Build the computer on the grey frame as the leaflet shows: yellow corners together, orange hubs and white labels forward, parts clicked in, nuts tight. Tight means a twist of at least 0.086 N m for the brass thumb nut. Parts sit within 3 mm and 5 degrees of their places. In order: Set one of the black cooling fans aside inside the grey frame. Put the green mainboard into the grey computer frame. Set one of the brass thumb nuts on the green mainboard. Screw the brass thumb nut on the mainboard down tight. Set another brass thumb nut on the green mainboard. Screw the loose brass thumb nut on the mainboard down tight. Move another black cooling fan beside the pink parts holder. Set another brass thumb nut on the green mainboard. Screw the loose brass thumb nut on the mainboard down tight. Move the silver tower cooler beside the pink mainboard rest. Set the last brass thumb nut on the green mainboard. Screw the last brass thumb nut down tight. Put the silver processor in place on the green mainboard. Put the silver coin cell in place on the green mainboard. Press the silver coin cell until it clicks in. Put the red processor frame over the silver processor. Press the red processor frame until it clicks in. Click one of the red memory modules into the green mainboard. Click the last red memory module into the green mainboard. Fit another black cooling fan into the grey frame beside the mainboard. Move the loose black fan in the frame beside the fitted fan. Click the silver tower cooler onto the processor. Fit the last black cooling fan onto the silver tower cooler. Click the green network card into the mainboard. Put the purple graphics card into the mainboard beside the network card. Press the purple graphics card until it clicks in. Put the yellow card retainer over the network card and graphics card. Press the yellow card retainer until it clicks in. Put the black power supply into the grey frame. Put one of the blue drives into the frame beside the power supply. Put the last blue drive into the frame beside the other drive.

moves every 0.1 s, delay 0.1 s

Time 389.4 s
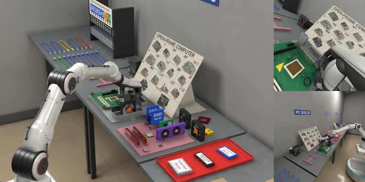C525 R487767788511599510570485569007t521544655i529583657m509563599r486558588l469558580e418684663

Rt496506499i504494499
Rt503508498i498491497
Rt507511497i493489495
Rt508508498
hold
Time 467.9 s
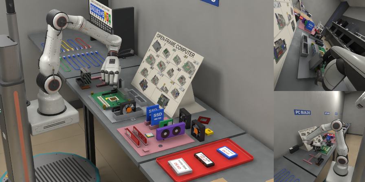C525 R463767828500599484494484402000t523549655i527579656m509563598r486559588l469558580e387659818

Rt502495500i498506500
Rt498496500i501504500
Rt492499500i506501500
Rt488503500i511497500
Rt487506500i511494500
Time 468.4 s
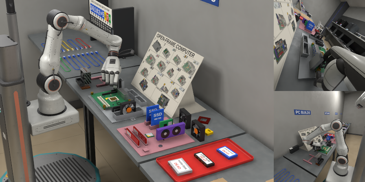C525 R464767828500599483494483402008t522544655i528585656m509563599r486559589l469558580e388660818

Rt493507499i507494499
Rt500508498i500492498
Rt507510497i495490496
Rt508510498i493489496
Rt509507499i495494497
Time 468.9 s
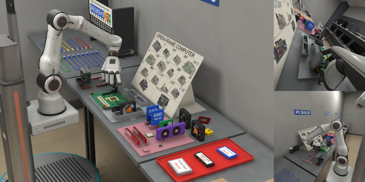C525 R464767828500599483494483402000t512554654i537575654m509563599r486559589l469558580e388660818

Rt509506498
Rt510506497
Rt511506496i495494495
Rt512507496
Rt512508496i495493495
